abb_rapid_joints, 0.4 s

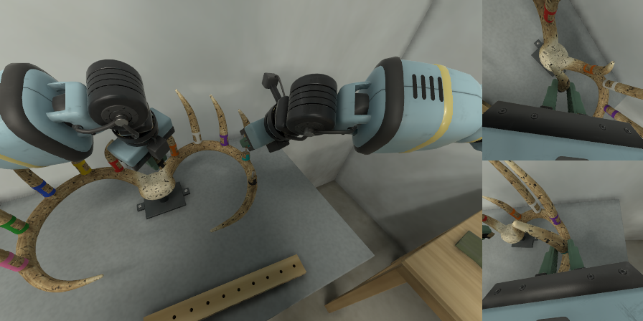R joints 126 31 -96 109 -114 55 -129, 571 -21 230, 52 41 -75, 60 -80 -2, 20. L joints 114 41 -78 115 -109 101 -50, 518 195 213, 32 12 -94, 84 -51 22, 18. Torso joints 394. Base. Head 0 46. Camera 200 0 539, 70 0 -72, 0 -100 0
T_ROB_R: MoveAbsJ [125.7,31.2,-95.9,108.8,-114.4,55.4,-128.7], vmax, fine, tool0;
T_ROB_R: g_MoveTo 20.3;
T_ROB_L: MoveAbsJ [113.9,41.5,-77.5,114.8,-108.9,101.0,-50.0], vmax, fine, tool0;
T_ROB_L: g_MoveTo 18.4;
Set_torso [393.8];
Set_base [0.0,0.0,0.0];
Set_head [-0.1,45.7];

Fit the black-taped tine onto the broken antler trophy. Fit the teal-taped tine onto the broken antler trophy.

T_ROB_R: MoveAbsJ [125.8,31.3,-96.2,109.2,-115.7,55.0,-129.7], vmax, fine, tool0;
T_ROB_R: g_MoveTo 1.4;
T_ROB_L: MoveAbsJ [113.6,40.2,-78.3,113.0,-110.1,100.4,-51.1], vmax, fine, tool0;
T_ROB_L: g_MoveTo 1.2;
Set_base [0.0,0.1,0.0];
